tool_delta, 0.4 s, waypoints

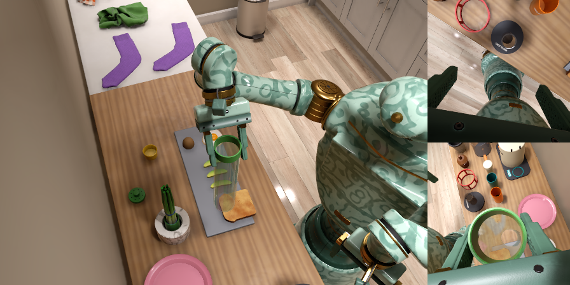R 37 679 457, 15 81 -57, -97 1 -25, 59. L 319 832 255, 0 100 0, -65 0 76, 110. Base. Camera 1196, 1 81 59, 100 -1 0

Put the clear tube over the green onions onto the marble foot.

R479585445471501539494 L500500500 B500500500
